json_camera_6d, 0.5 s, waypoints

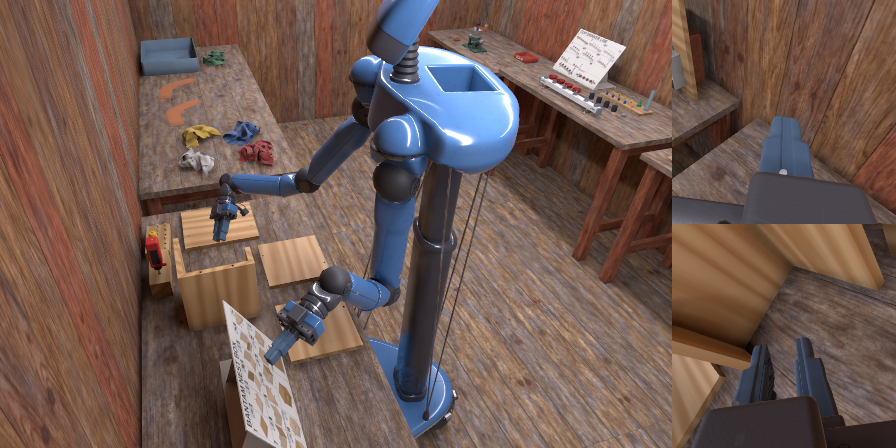R -423 49 1813, -8 93 -36, -82 15 56, 20. L -136 281 1058, -60 66 -45, -78 -38 49, 0. Base. Camera 1300, 2 -80 -60
{"right": {"position": [-0.423, 0.049, 1.813], "rotation": [-0.569, -0.343, -0.747, -0.818, 0.145, 0.556], "gripper": 0.020}, "left": {"position": [-0.136, 0.281, 1.058], "rotation": [-0.153, -0.650, -0.744, -0.782, -0.381, 0.494], "gripper": 0.000}, "base": [0.000, 0.000, 0.000]}

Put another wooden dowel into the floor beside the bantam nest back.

{"right": {"position": [-0.482, 0.029, 1.872], "rotation": [-0.855, -0.175, -0.489, -0.462, -0.173, 0.870], "gripper": 0.020}, "left": {"position": [-0.136, 0.281, 1.058], "rotation": [-0.154, -0.649, -0.745, -0.782, -0.380, 0.494], "gripper": 0.000}, "base": [0.000, 0.000, 0.000]}
